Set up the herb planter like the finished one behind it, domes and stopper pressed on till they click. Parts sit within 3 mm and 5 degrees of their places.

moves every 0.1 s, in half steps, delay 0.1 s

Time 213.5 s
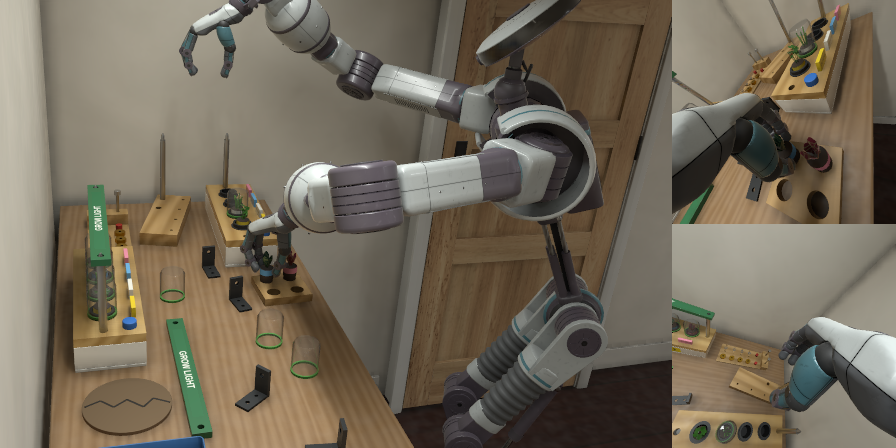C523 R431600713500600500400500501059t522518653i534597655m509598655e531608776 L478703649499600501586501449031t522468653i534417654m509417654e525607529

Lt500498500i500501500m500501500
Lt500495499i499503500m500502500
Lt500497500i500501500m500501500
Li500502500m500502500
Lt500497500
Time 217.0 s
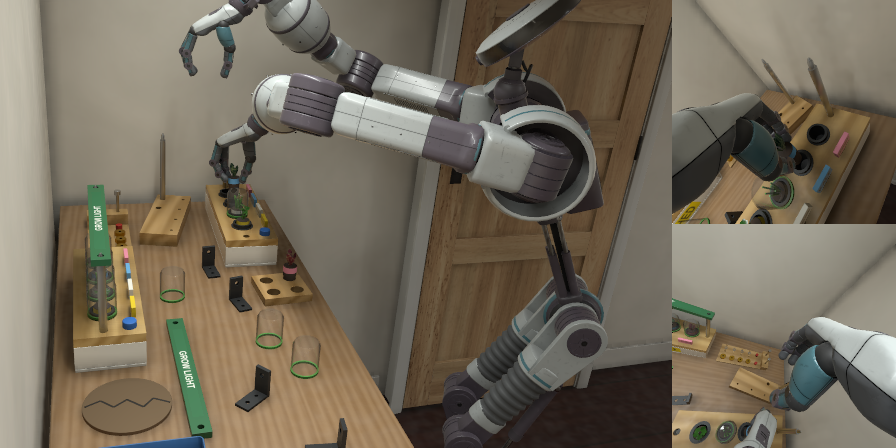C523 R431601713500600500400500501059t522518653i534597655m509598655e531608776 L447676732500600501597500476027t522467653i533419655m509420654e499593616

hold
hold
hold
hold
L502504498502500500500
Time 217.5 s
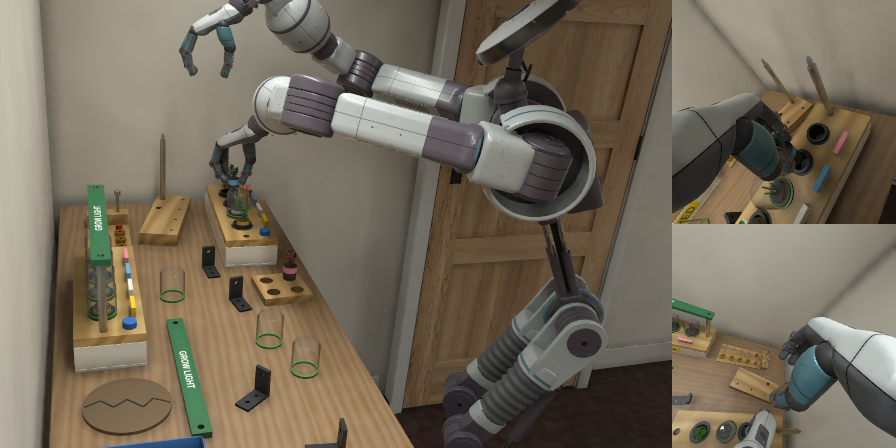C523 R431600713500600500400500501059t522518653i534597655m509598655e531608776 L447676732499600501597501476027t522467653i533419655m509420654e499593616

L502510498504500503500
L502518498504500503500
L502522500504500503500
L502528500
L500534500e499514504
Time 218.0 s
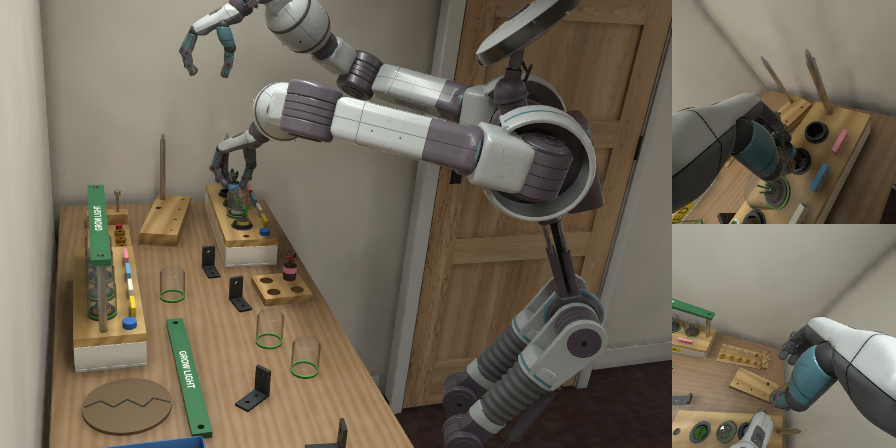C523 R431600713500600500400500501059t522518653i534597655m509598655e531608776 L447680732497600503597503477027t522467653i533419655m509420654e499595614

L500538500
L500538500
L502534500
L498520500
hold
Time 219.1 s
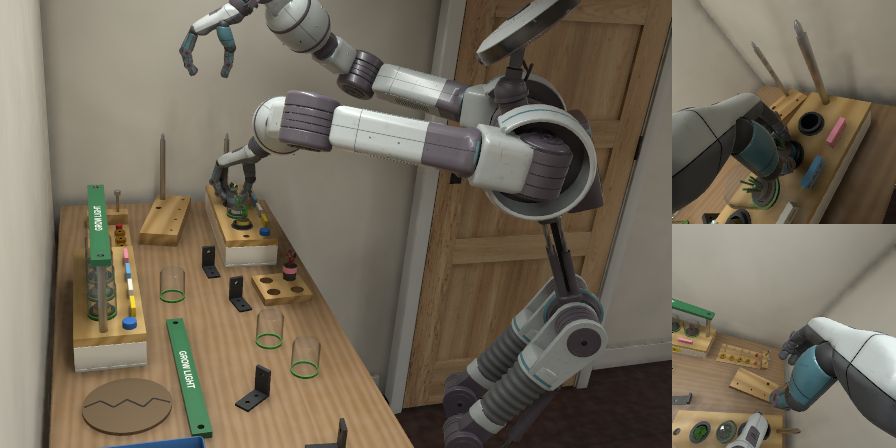C523 R431600713500600500400500501059t522518653i534597655m509598655e531607776 L447690732497600503597504477027t522467653i533419655m509420654e498601615

L500462500e503472496
L502446500t500501500i500498500m500498500e503466496
L502436500t500501500e505460495
L503432494t500504500i500495500m500495500
L503430482t500501500i500498500m500498500
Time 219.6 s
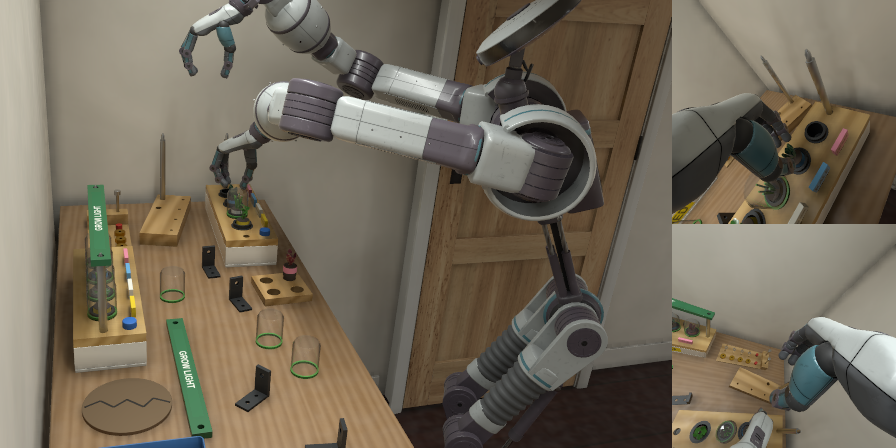C523 R431600713500600500400500501059t522518653i534597655m509598655e531607776 L447675732497600504597504476032t522469653i533416655m509417654e499592613

L513454445t500504500i500496500m500496500e504466444
L520472410t500506500i500494500m500494500e505468412
L525484389t500510500i500491499m500491500e508476392
L528488385498500498500t500511500i500490499m500489500e513482391
L530488387t500511500i500490500m500489500e519482392
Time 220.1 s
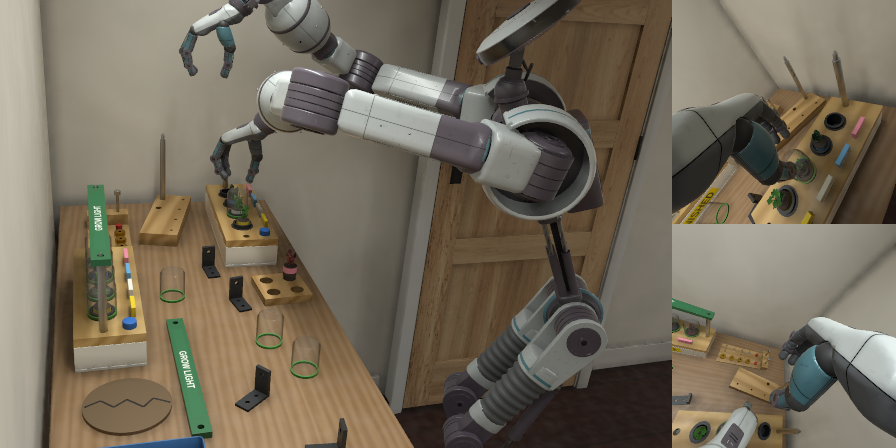C523 R431600713500600500400500501059t522518653i534597655m509598655e531607776 L452667710497600503597504476053t521479653i533406654m509406654e501585591

R502502500t500503500i500498500m500497500 L529490389t500508500i500492500m500492500e524482395
R510514492500498500500t500507500i500495500m500494500 L529490389t500504500e529488389
R522532479500496500500 L530496387m500498500e533496390
R537556464500494500500t500502500i499499500m500499500 L530500385e538496395
R549562454500490500500t500505499i499497500m500497499 L526496387498500498500e544496396
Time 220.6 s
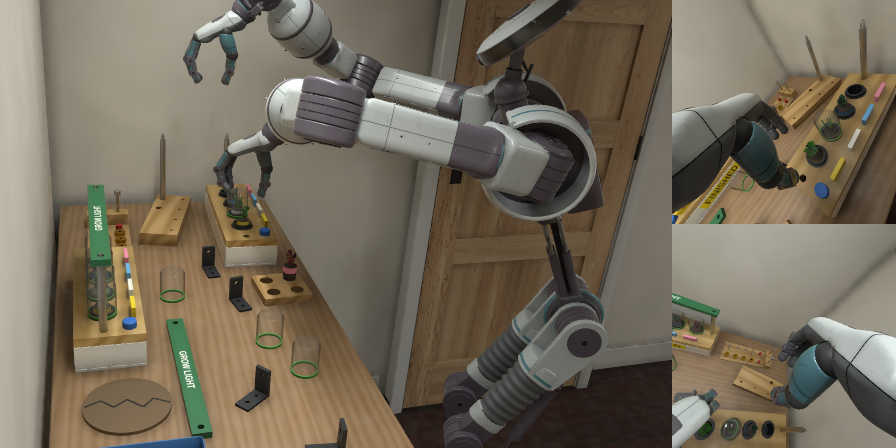C523 R434605710500600500400500499048t522524653i534593655m509593655e532610777 L460666683497600503597504476069t521487653i533398654m509398654e507583568

R558578447500488498500t500499500i500499500m500499500 L530504387e548502397
R558580447498490498500t500503500i500498500m500497500 L530508387e552508397
R556574447498490500500t499499500m499500500 L527508389498500498500e558508398
R558580447500488498500 L529516389e562518401
R558580445500488498500m500501500 L529520391e567522404
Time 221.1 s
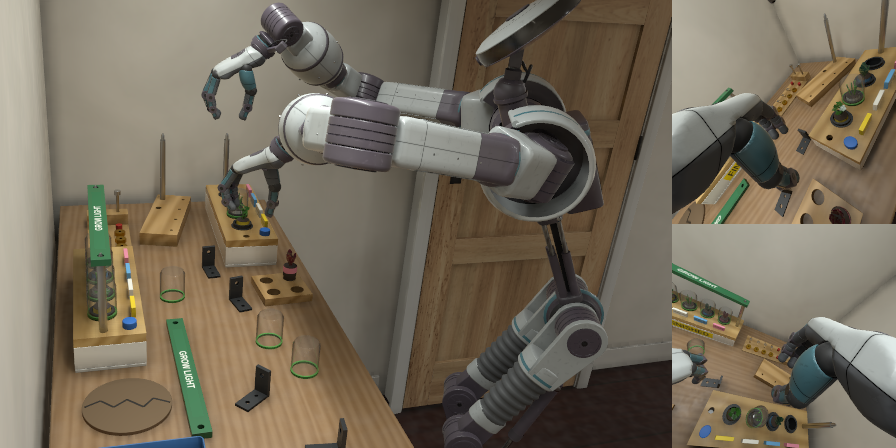C523 R451627695499600500401499488045t521525653i533591655m509591654e536626782 L468668651498600502597503476069t521487653i533398654m509397654e525585534

R556580445498490498500t500499500 L527522391e573526407
R556580445498490498500 L527526391e578530410
R556580447500488498500 L528528393498500498500
R556578447500488498500 L528530393
R558578447500490498500 L528534395e592540426
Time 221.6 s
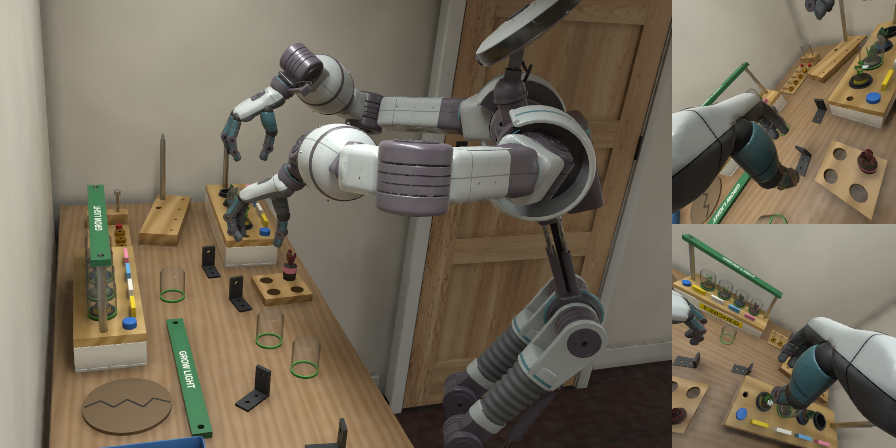C523 R466648681500600500402500478046t521525653i533591655m509591655e539639782 L475674622498600502597502476069t521487653i533398654m509397654e546594511

R558580447500490500500 L526536395e595536433
R558578447498488500500 L526534395
R558584447498488498500 L528538395498498498500
R556574447500490500500e507540485 L525532401
R556578445500490498500e507540483 L522534417
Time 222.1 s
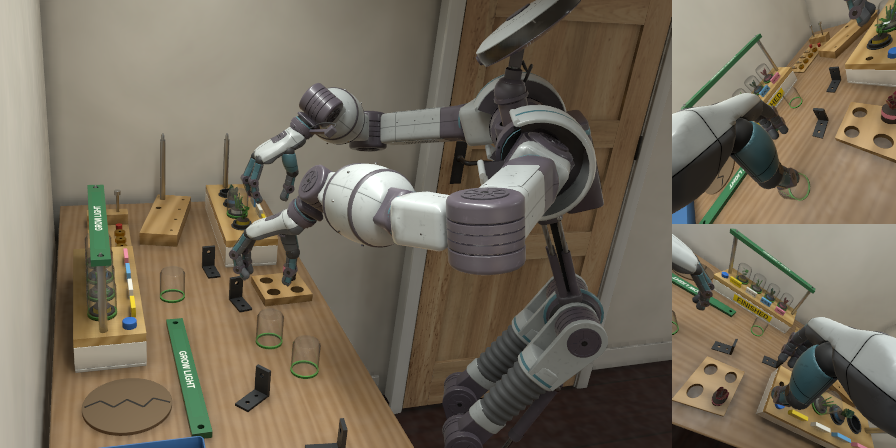C523 R481669667500600500405500469046t521525653i533591655m509591655e542652780 L483684595499600501597501477069t521487653i533398654m509397654e574606494

R556576449500490498500e509544481 L517532438
R546564457500490500500e509540483 L508526467e532522489
R534552469500492500500e506532489 L502522488
R522534479e503520492
R512520488
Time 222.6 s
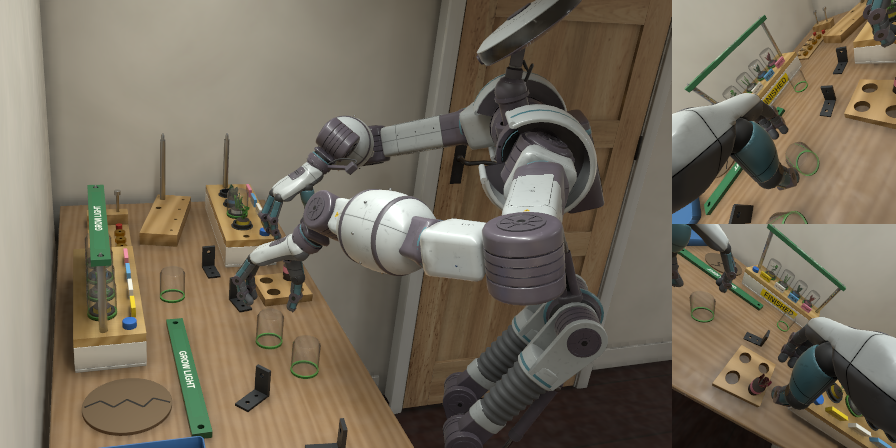C523 R492684657500600500408500462046t521525653i533591655m509591655e543660776 L485690586499600501597501477069t521487653i533398654m509397654e583611491

R507506495
R504504499
hold
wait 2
R500500500500498500500
R500502500 L500502500
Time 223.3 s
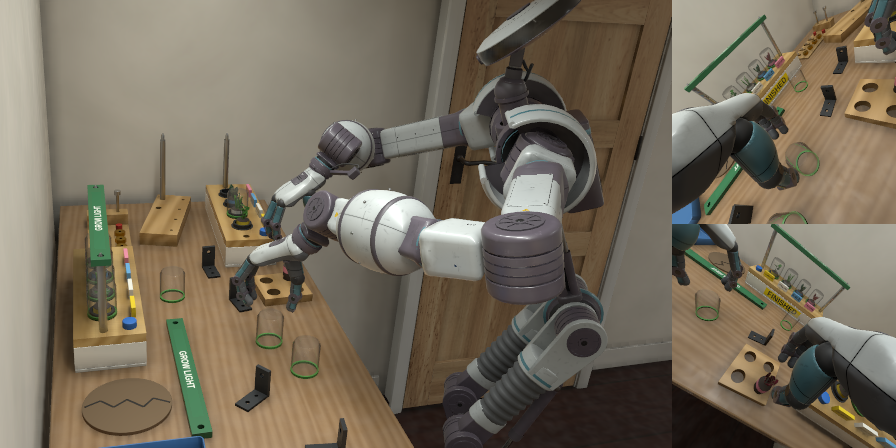C523 R493685656500600500408500462046t521525653i533591655m509591655e543661775 L485690586499600501597501477069t521487653i533398654m509397654e582611491

R501516496 L499512504
R504532490498500500500 L500524510498500500500
R504550490 L500538510
R501558496 L501544506
R500560500 L502544502
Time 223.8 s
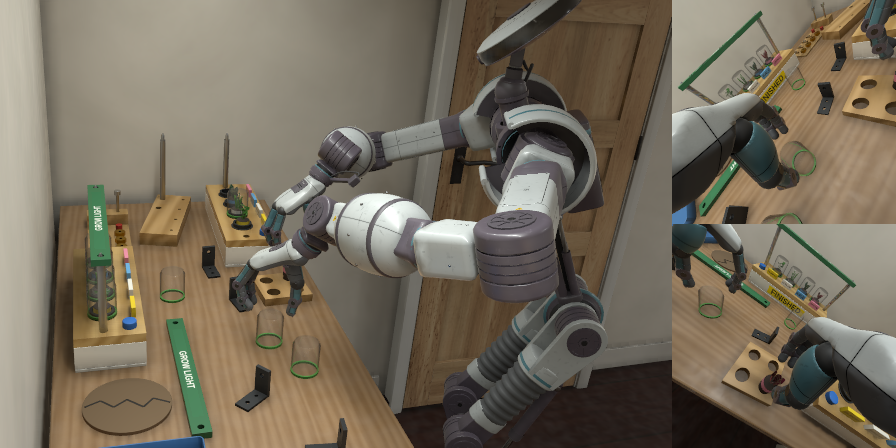C523 R494691654500600499408500461046t521525653i533591655m509591655e545665775 L485695587499600500597501477069t521487653i533398654m509397654e579611492

R500552500t500501500i500498500m500498500e515520505 L500536502t500498500i500502500m500502500
R500538500t500504500i500495500m500495500e510512504 L500526500t500494500i500505500m500505500
R500526500m500495500 L500518500t500491500i500509500m500508500
R500512500t500504500i500495500m500495500 Lt500489500i500510500m500510500
Rt500503500i500496500m500496500 Lt500499500i500501500m500501500
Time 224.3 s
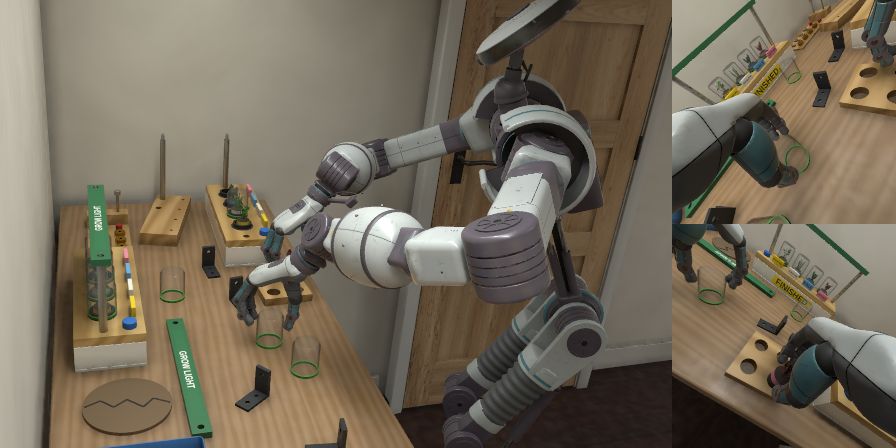C523 R494703654500600499408500461038t521528653i533586655m509587655e549671775 L485704588499600500597501477055t521480653i533405654m509404654e576612493

Rt500503500m500497500 L500500500t500496500i500501500m500500499
Rt500503500 Lt501492499i500503500m500502499
Rt500501500i500499500m500498500 Lt501491498
Rt500505499i500497499m500497499 Lt501490498i499507499m500506499
Rt500502500i501500500m500501500
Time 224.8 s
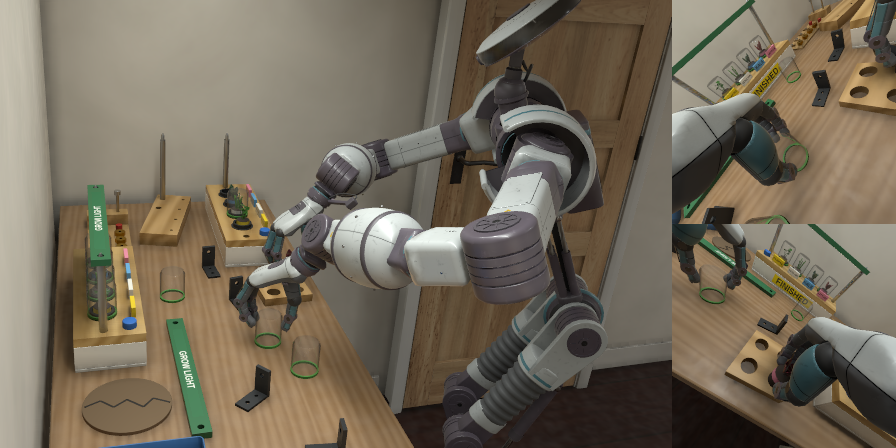C523 R494703654500600499408500461031t522531653i533583655m509583655e549671775 L485704588499600500597501477051t522477653i534405655m509406654e576612493

Rt500502500i500499500m500499500
Rt500505499i499497499m500497499 Lt500491499
Rt501509498i499495499m500495498
Rt500506499i500497499m500497499
hold
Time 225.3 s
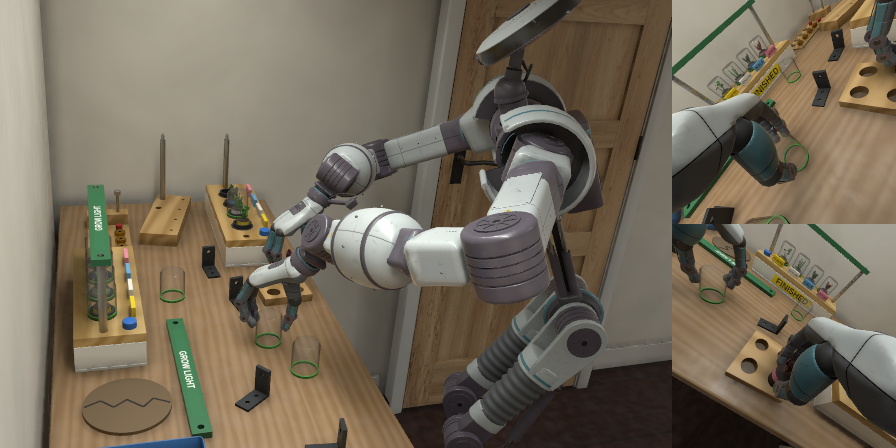C523 R494703654500600499408500461026t522534653i533581654m509580654e549671775 L485704588499600500597501477050t522477653i533406654m509407654e576612493

R500498500t500503500i500498500m500499500
R500482500t500501500i500499500
R500462500
R500440500t500500499m500499500
R500426500i499500500m500500501e474464496
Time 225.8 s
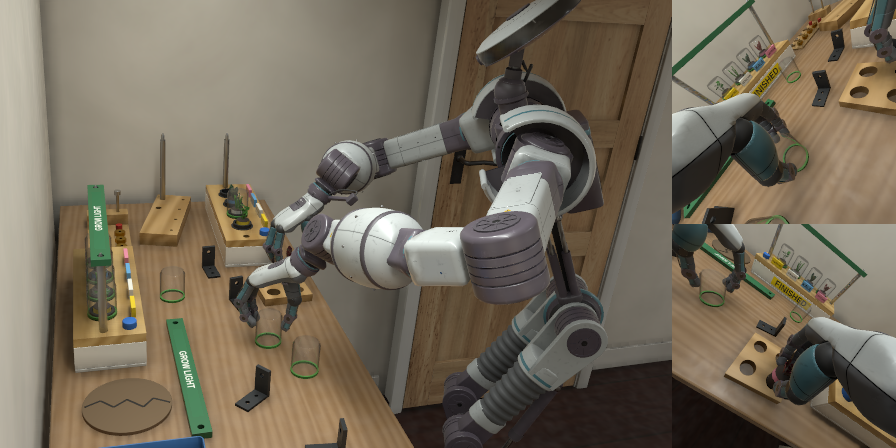C523 R494698654500600499408500461026t521534653i534581654m509580654e547668775 L485704588499600500597501477050t521477653i533406654m509407654e576612493

R497410506500502500500e470452497
R491400517500506498500t500501500e471446503
R479404541500512498500i501499500m500499499
R467416561500516500500
R458432578500520500500
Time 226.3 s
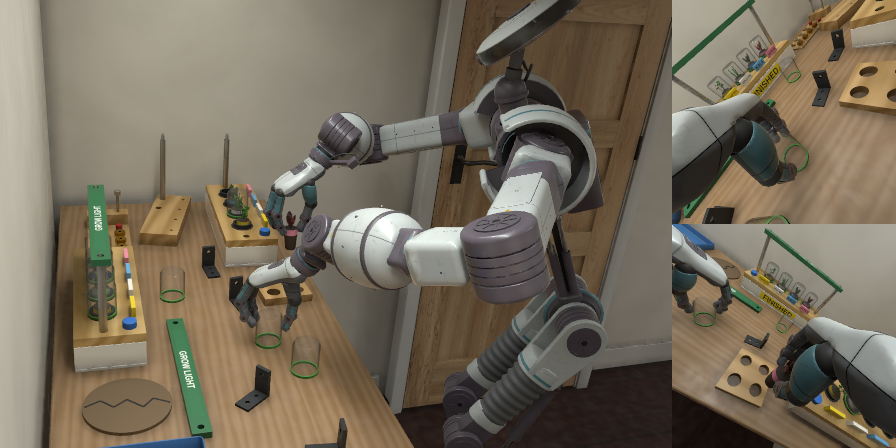C523 R491674660500600499406500467027t521533653i534581654m509580654e542655778 L485704587499600500597501477050t521477653i533406654m509407654e576612493

R455440584502522500500t500501500
R453444587502522498500e514458539
R453446587500522500500e516458539
R452452589500524500500m500501500e518464538
R452460591502524500500e519470534
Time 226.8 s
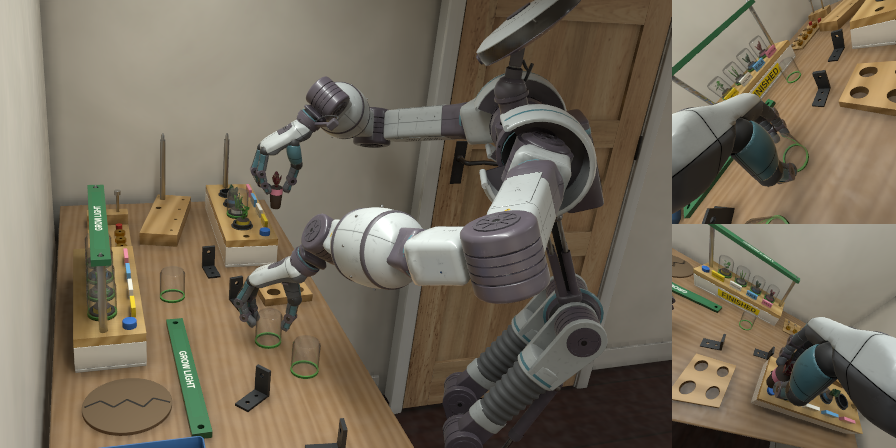C523 R479659682500600499401500486027t521533653i534581654m509580654e546646788 L485704588499600500597501477050t521477653i533406654m509407654e576612493

R449464595502526500500
R449474597502526500500i499500500m500499500
R449482597502526500500
R447490596500526500500
R447500598500526500500t500500501e522488526
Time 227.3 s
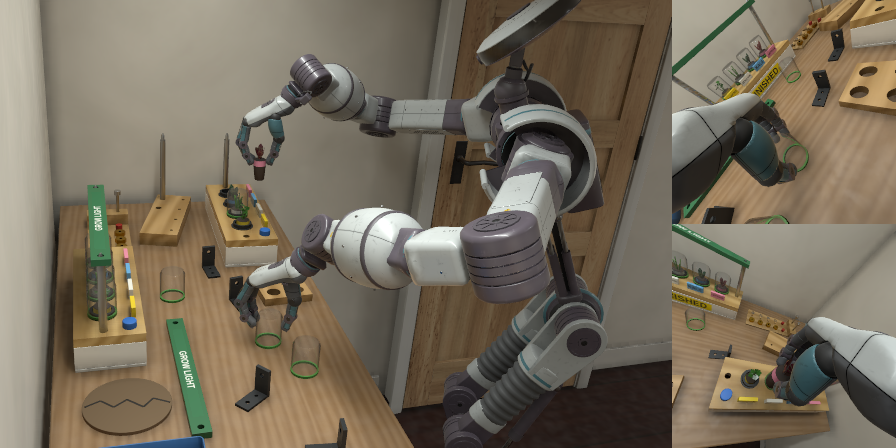C523 R465652708501600499400501509027t521533653i533581654m509581654e551641795 L485704588499600500597501477050t521477653i533407654m509407654e576612493

R449510599502526500500e522490524
R449516599502526502500e521496520
R449522597502526502500t500502499i500499500m500499500e518502515
R449534595502524500500i500498500e514506511
R452542589502524500500e515508509
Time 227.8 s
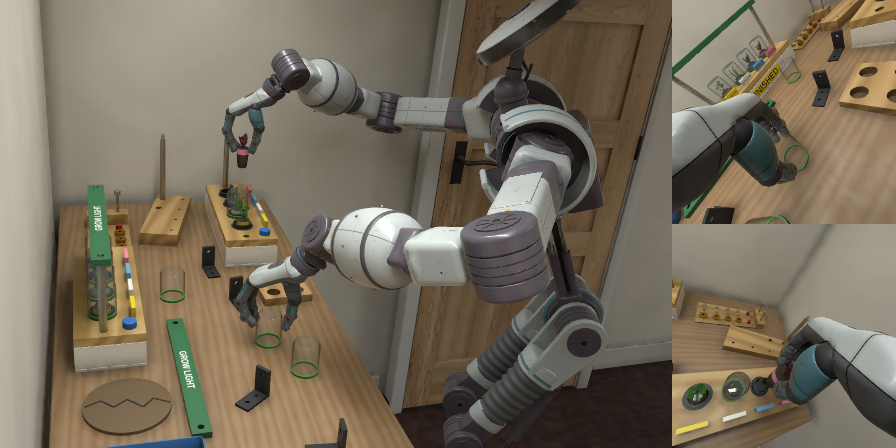C523 R452655731501600499405501530028t521533654i533581655m509580654e556639799 L485704588499600500597501477050t521477653i533407654m509407654e576612493

R459562576502520502500e515518507
R467578559502516502500e515526505
R482580535502510502500t501502500
R491564515
R497546504
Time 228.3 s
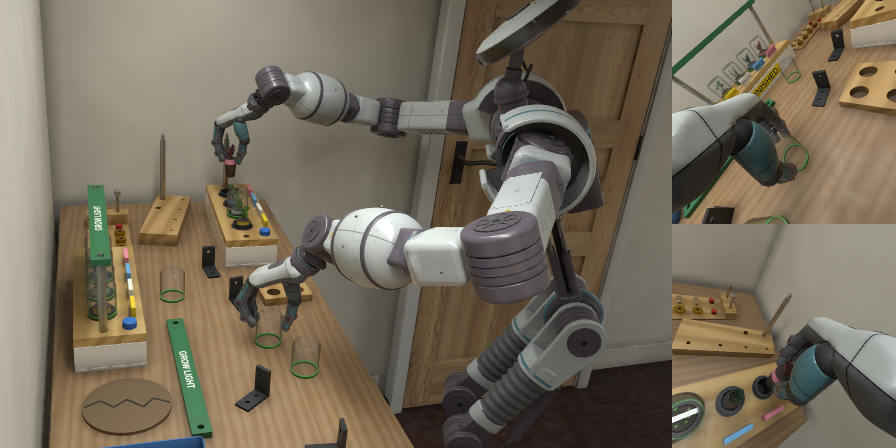C523 R442672750500600499411501546027t521533653i533581655m509580654e560646801 L485704588499600500597501477050t521477653i533407654m509407654e576612493

R500528500
R500512498
hold
hold
hold
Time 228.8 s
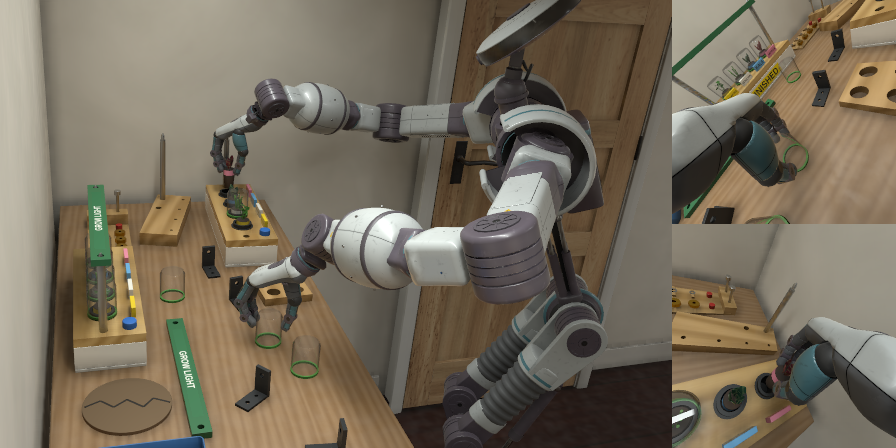C523 R442678750500600500411500546027t522533653i533581655m509580654e561647801 L485704588499600500597501477050t521477653i533407654m509407654e576612493

R502508498
R503514496498500502500
R502522498
R500524500498500502500
R500532500
R500536500
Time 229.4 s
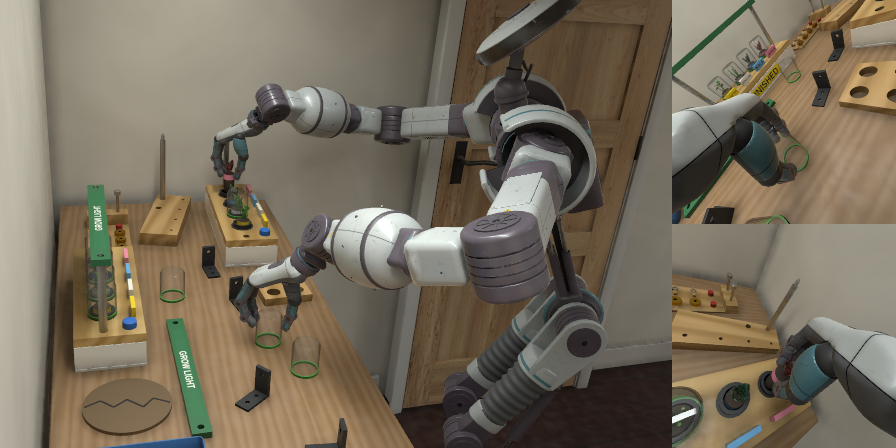C523 R442682749499600499411500546027t522533653i533581655m509580654e562649801 L485704588499600500597501477050t521477653i533407654m509407654e576612493

R500538500e506510501
R500536500e506508501
R502528500
R500518500
hold
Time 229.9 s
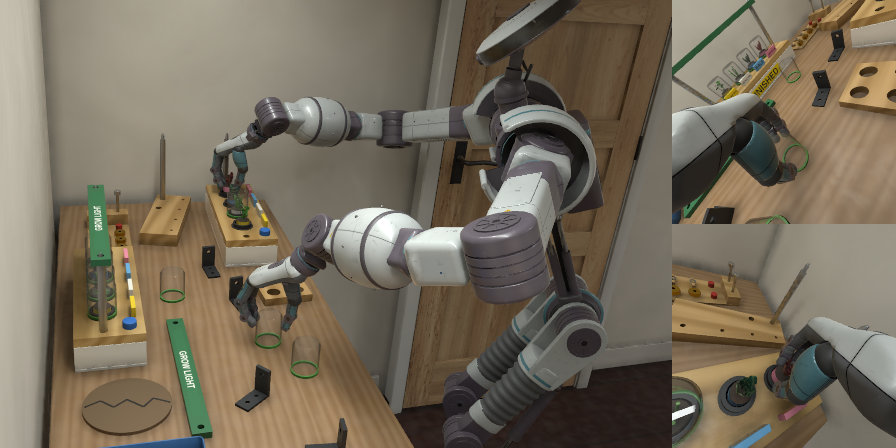C523 R443691749499600498411500546027t522533653i533581655m509580654e564652801 L485704588499600500597501477050t521477653i533407654m509407654e576612493

hold
R500500500t500501500
R500496500
R500482500t500499500i500501500
R500466500m500501500
R500450500t500499500i500501500
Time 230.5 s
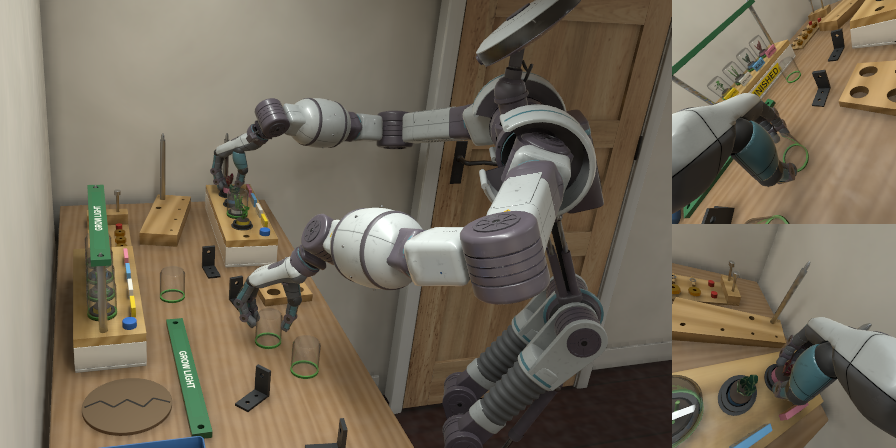C523 R442689749499600498411500546028t522532653i533581655m509580654e563652801 L485704588499600500597501477050t521477653i533407654m509407654e576612493

R500444500t500499500i500501500m500502500
R500438500t500497500i500505500m500505500e487472502
R505436495t500494500i500508500m500508500e489470504
R525446470500492500500t500496500e497478506
R547460441500484500500e505490507
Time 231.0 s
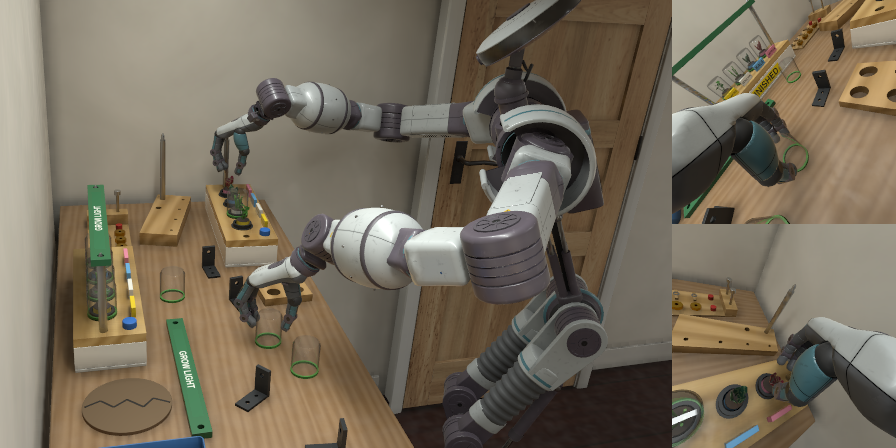C523 R443674748498600498411499545039t521528653i533587655m509587654e561646802 L485704588499600500597501477050t521477653i533407654m509407654e576612493

R562470423500478498500e507496507
R567478418500476498500e507498505 L502496500
R567482418500476498500e506500503 L500478500
R567486418500476498500e502502500 L498454500
R569494417500476498500e498506498 L500426500
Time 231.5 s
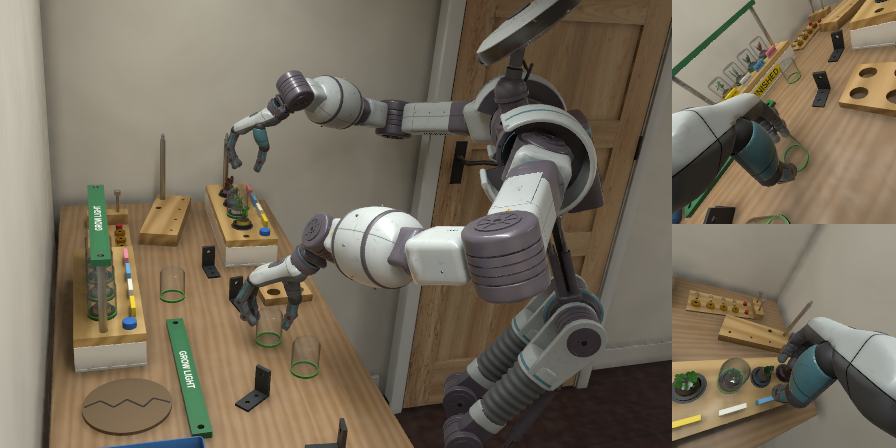C523 R458667730499600499404499529041t521527653i533589655m509589654e563645803 L485702588499600500597501477050t521477653i533407654m509407654e577612493

R569498417498476498500e497508495 L499402506500502500500
R569502417498474498500e495508493 L493398527500512500500
R567508416500474498500 L485410554500520500500
R567514418500476498500 L478430579498528500500
R565518418498476498500 L474448595498534498500
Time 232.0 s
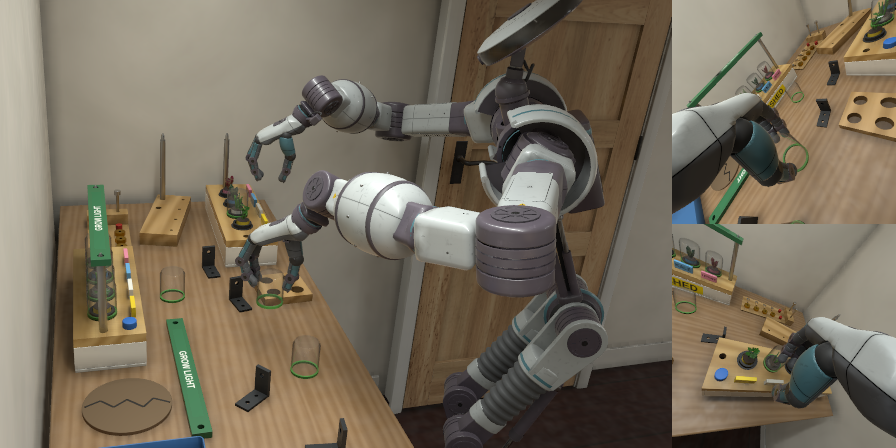C523 R479667706499600500400499504041t521527653i533589655m509589654e561648801 L483677595499600500595501467050t521477653i533407654m509407654e573606494

R565518420498476498500 L470462602500538498500e412458542
R567520418500476498500 L472470605502538500500e410458551
R567520420500476498500 L474474605502538500500e411462556
R564522424500478498500e480518474 L474476605502538500500e413466560
R553520438498482500500e486514477 L472478605502538500500e416470565
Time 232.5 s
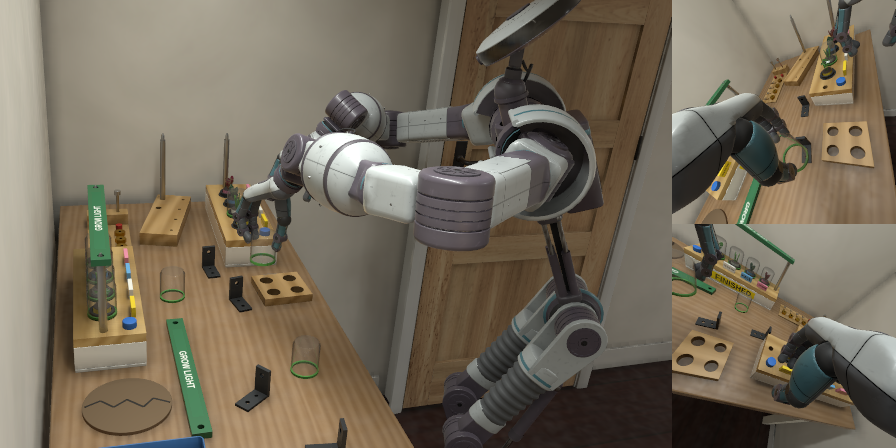C523 R496672685500600500401500483041t521527653i533589655m509589654e556654794 L476668623500600500578500437050t521477653i533407654m509407654e549596508

R539514452498486500500 L470478604502538500500e416474573
R525512470498490498500 L472484605500538500500e418480577
R515506482500494498500 L472482605502538500500e424484578
R508502491 L474486605502538500500e428492579
L472488605502538500500e429498585
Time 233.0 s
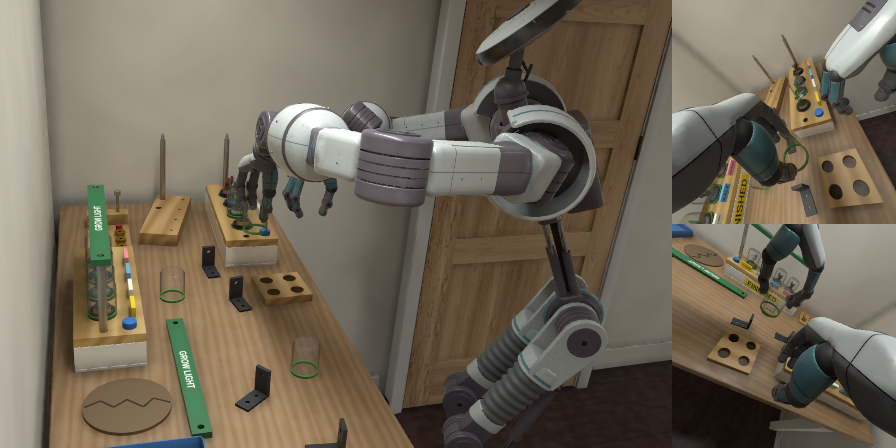C523 R504675676500600500404500473041t521527653i533589655m509589654e554655791 L469663651500600500551500414050t521477653i533407654m509407654e528590529

L472490605502538500500e430510589
L472488605502538500500e433516594
L474492605500538500500e436520599
L472492605502538500500e442524600
L472496605502538500500e445530606
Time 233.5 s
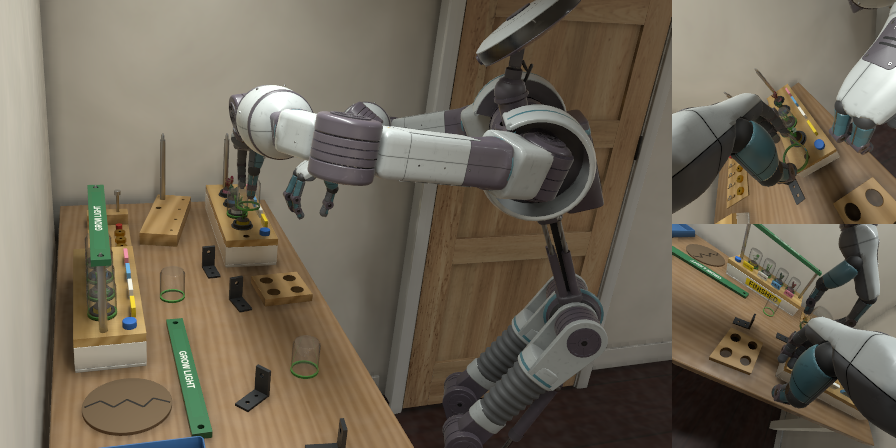C523 R504675676500600500404500473041t521527653i533589655m509589654e554656791 L461660679500600500518500402050t521477653i533407654m509407654e510594554

L472498605500538502500e450532613
L474500605500538502500e455534620
L473498607502538500500e462532627
L472502605502538500500e469530635
L472500605500538502500e477528644
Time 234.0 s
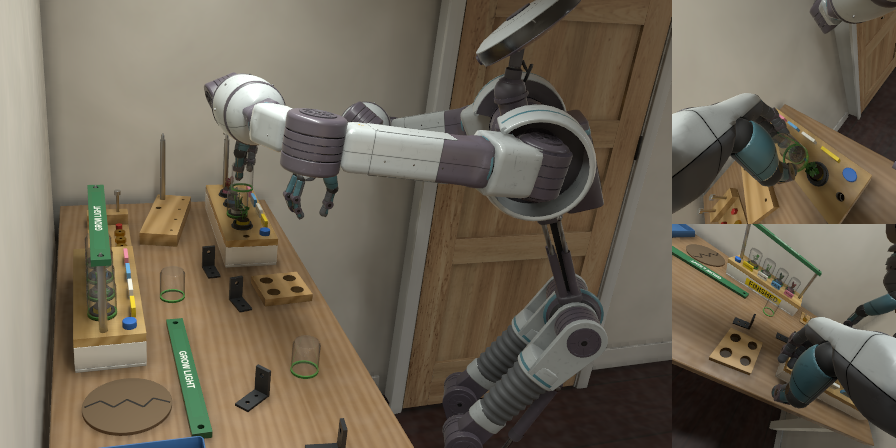C523 R504675676501600500404501473041t521527653i533589655m509589654e554656791 L455659704500600501486501401050t521477653i533407654m509407654e501601580

L472502605500538502500e488526652
L474506601500536502500e498522656
L481522578500526502500e505522625
L490536549500516502500e506524582
R500500498 L493532519500508502500
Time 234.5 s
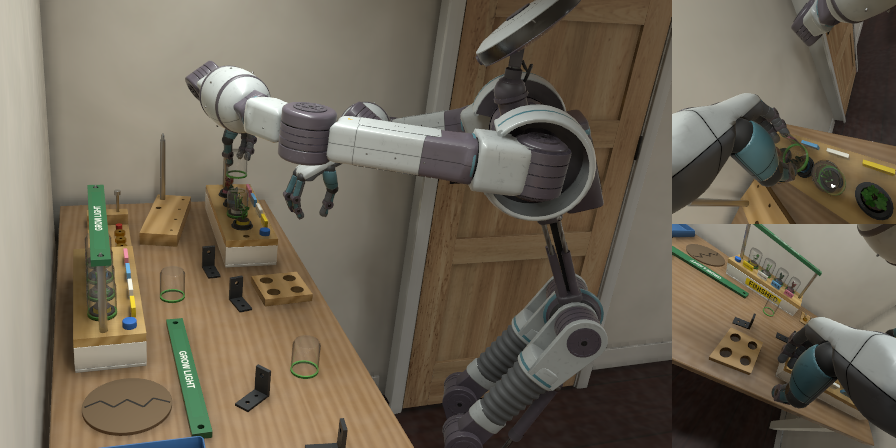C523 R504675676501600500404501473041t521527653i533589655m509589654e554656791 L448661730501600501455501410050t521477653i533407654m509407654e498608618

L495524503
L498512498
hold
hold
hold
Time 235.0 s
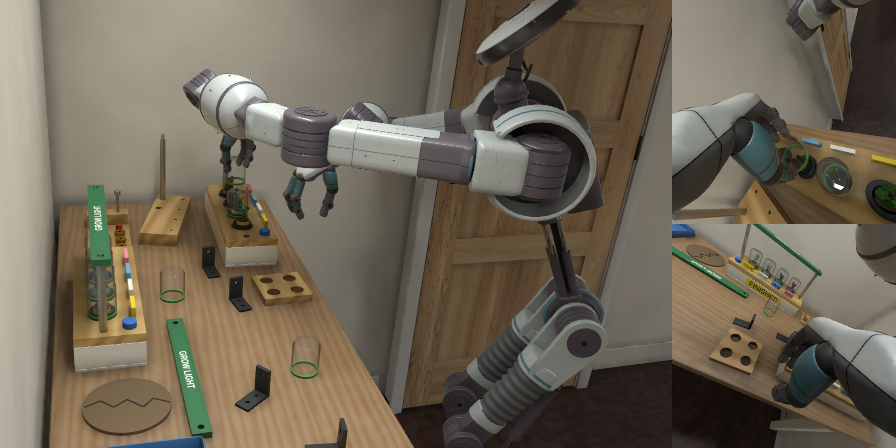C523 R504675675500600500404500473041t521527653i533589655m509589654e554656791 L447667732500600501452500412050t521477653i533407654m509407654e499612623

hold
hold
Rt500501500i500499500m500499500 L498518500
R498500498 L496536499502500500500
L496548499
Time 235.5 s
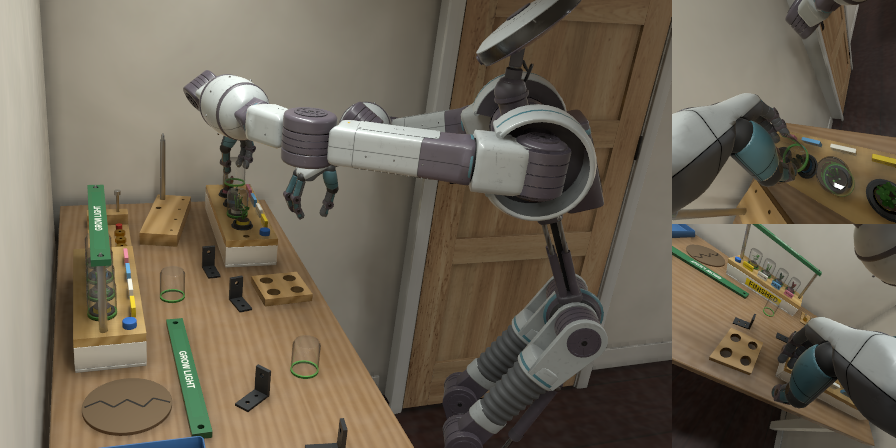C523 R505675676501600500404500473040t521528653i533589655m509588654e554656791 L447670732500600501452501412050t521477653i533407654m509407654e499614623

Ri500499500 L496548497e500524498
L496544497502500500500e500520500
L498536498e500518500
L500526500
L502520500
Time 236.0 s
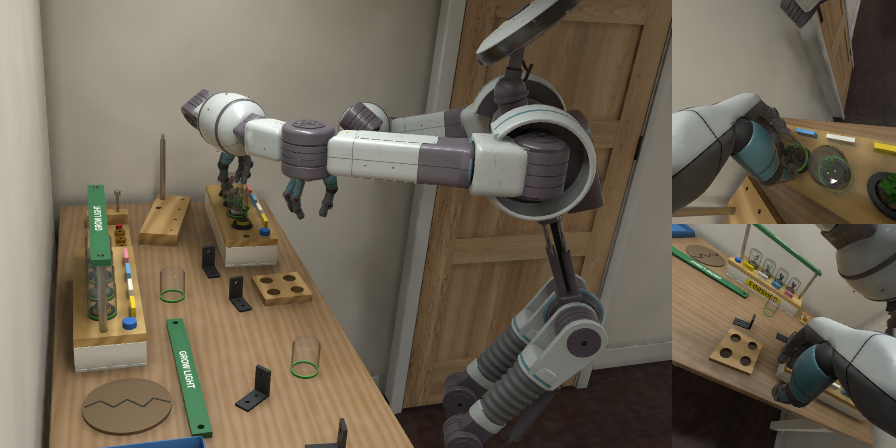C523 R504675675500600500404500473039t521528653i533588655m509588654e554656791 L446681732500600502452502412050t521477653i533406654m509407654e499619623

L500518500
L500516500
L500510500
hold
hold
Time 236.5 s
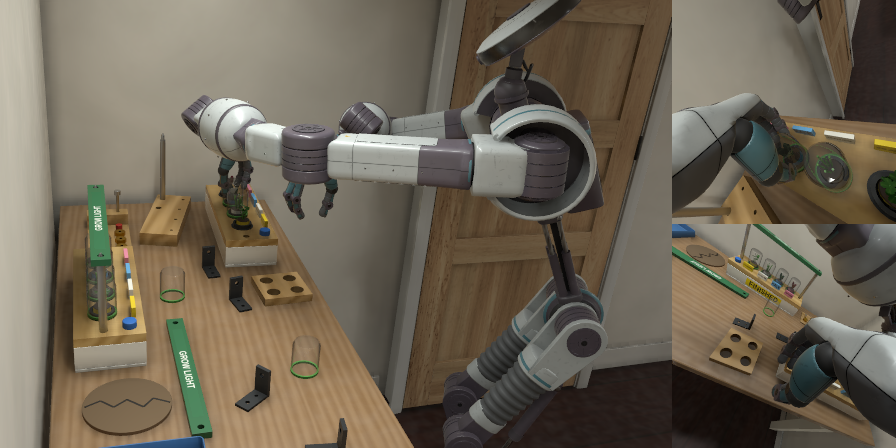C523 R504675675500600500404500473039t521528653i533588655m509588654e554656791 L446683732500600502452502412050t521477653i533406654m509407654e499621623

hold
R502480511 Lt500493500i500504500m500503500
R504456521500504500500 L500500500500500498500t500498500i500501500m500501500
R506428534500508502500 Lt500501500i499500500m500499500
R509410542498510500500 L500502500i500499500
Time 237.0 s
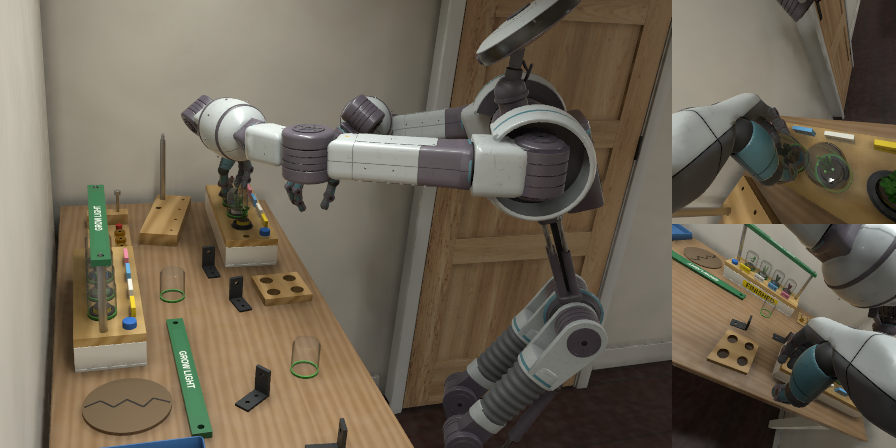C523 R505669678500600500403500475039t521528653i533588655m509588654e554653792 L446683732500600502452502412052t521478653i534406655m509406654e499621624

R510398548500510500500e500438526 Lm500499500
R510400548500510498500e498434524 L498498498t500501500i500499500m500499500
R509414540500508498500 L500482498t500503500i500497500m500497500
R507434532500506498500 L500464500t500504500i500496500m500496500
R505456519e500462510 L496444497i500497500m500497500e498464498
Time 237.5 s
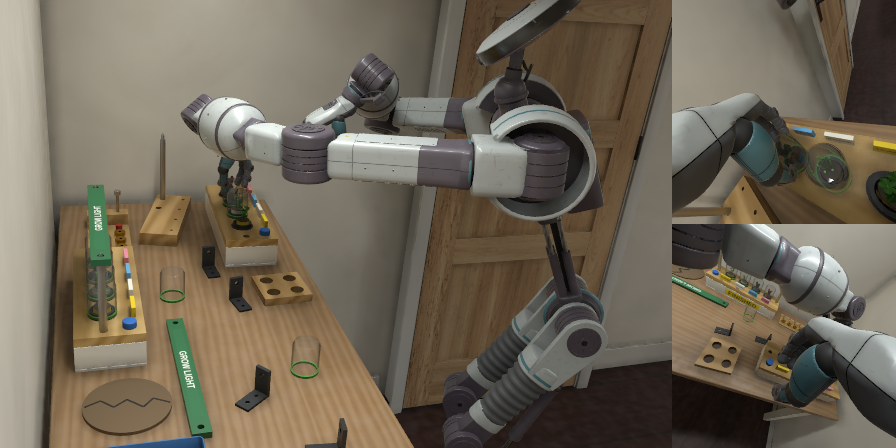C523 R508644691500600499401500484039t521528653i533588655m509588654e554638799 L446680732500600502452502412059t521482653i533402655m509403654e499620623

R502474511502502500500e502464511 L493440491
R501488506e503478507 L483456471500500502500
Re502492502 L476488453
L477512457498500500500
L486524475
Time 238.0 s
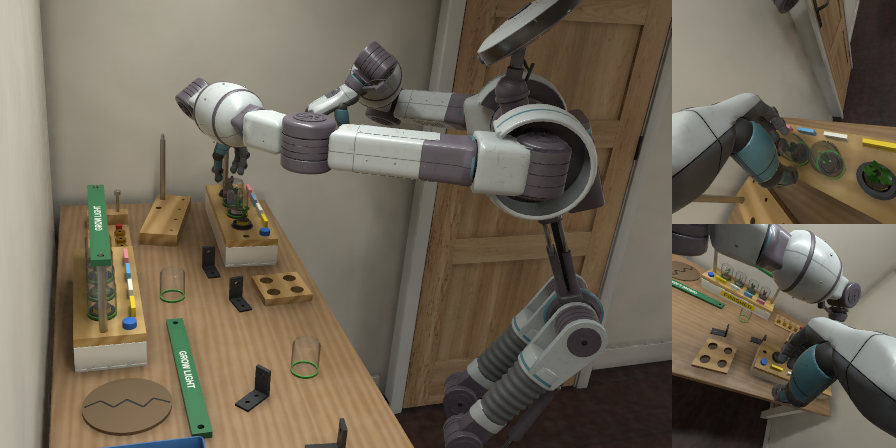C523 R508640692500600500401500485039t521528653i533588655m509588654e555633800 L442672724500600502452501412062t521483653i533401655m509401654e498615618

L495530493m500499500
L498530500
L500534500
L498540500m500499501
L496540499m500498502
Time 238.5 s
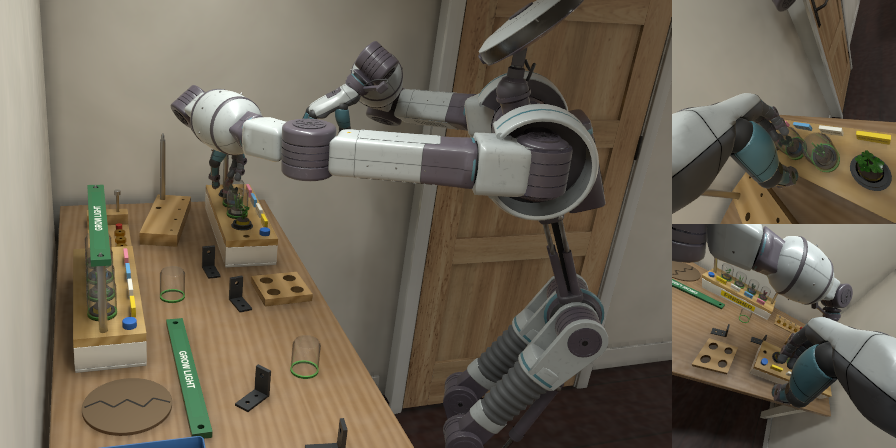C523 R509640692500600500401500485039t521528653i533588655m509588654e555633800 L442675723501600504452503412061t521483653i533402654m509402653e498617618

L496536501i500498501
L498522502m500497502
L498508500i501497501
L498492502i501497501m500496502
L498480502e500474502
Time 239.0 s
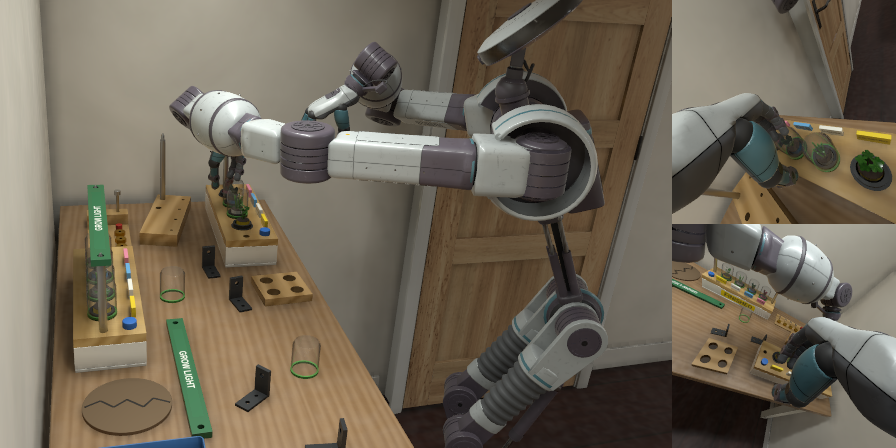C523 R508640692500600500401500485039t521528653i533588655m509588654e554633800 L441675723501600504452504412062t521483653i533401655m509401654e498618618

L500474502e500472502
L502478500i500501500m500501499
L502488498m500502499
hold
hold
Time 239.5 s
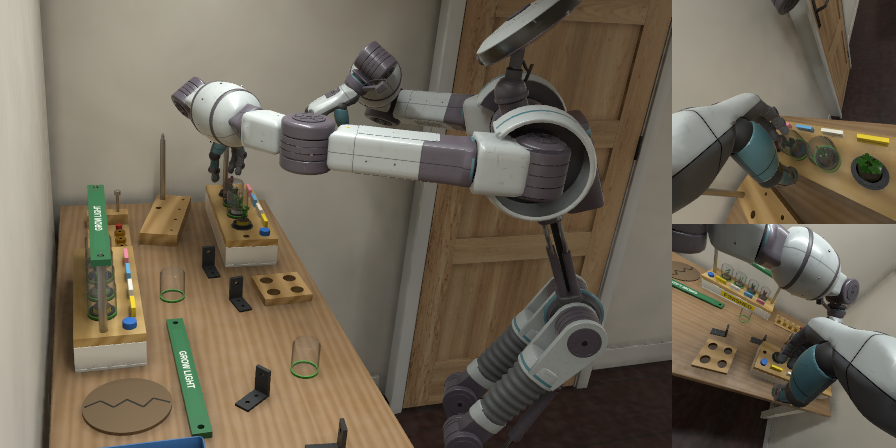C523 R508640692500600500401500485039t521528653i533588655m509588654e554633800 L441670723500600501452501412063t521484653i534400655m509400655e498614618

hold
hold
hold
L507498481500494500500t500503500i500497500m500497500
L517496458500488500500
L527490427500480500500
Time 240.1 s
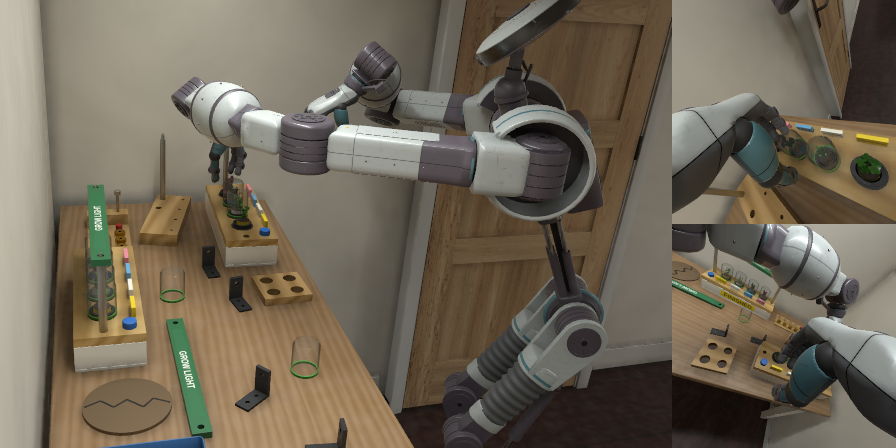C523 R508640693500600500401500485039t521528653i533588655m509588654e554633800 L442670721499600501455501411066t521485653i534399655m509399655e497613610

L536486407500476500500e504478359
L538484395502472498500e517472345
L541484393502472498500e526474350
L542490396500470498500e532478359
L542492396500470498500e539476369
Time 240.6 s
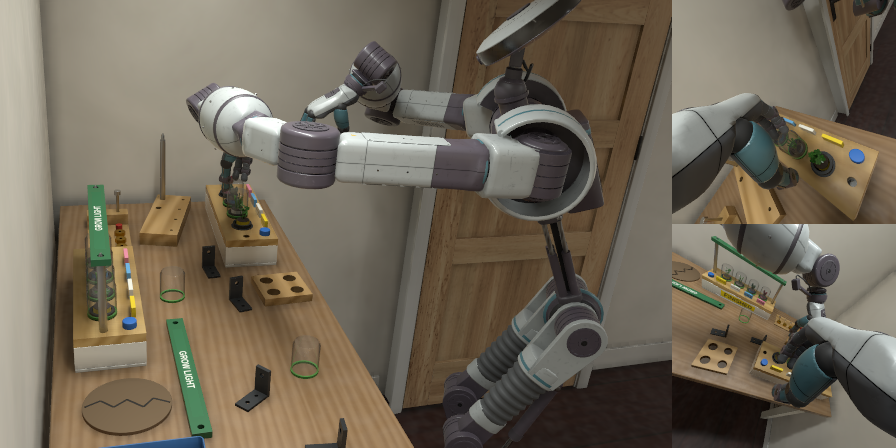C523 R508640692500600500401500484039t521528653i533588655m509588654e554633800 L451667699499600501474501403068t521486653i534397655m509398655e500608580

L540492395500472498500e546480376
L538490395500472498500e553478381
L542494396500472498500e558480388
L542496396500472498500e566482390
L540496397500472498500e571486394
